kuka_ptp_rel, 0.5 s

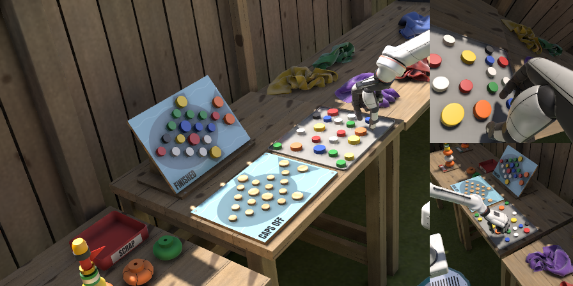R joints -1 -9 132 -38 28 37, 545 -14 867, 1 -1 -100, 95 -31 1, 36, tips 22 27 177, 21 107 178, 9 62 105, -14 57 94, -30 55 85. Torso joints 374. Base. Camera -575 1289 1764, 75 -46 -47, -58 -80 -16

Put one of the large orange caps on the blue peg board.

PTP_REL {A1 1.13, A2 -0.10, A3 0.17, A4 22.84, A5 -4.92, A6 -30.58}
SET_thumb({thumb_x -1.6, thumb_y 0.2, thumb_z -0.8})
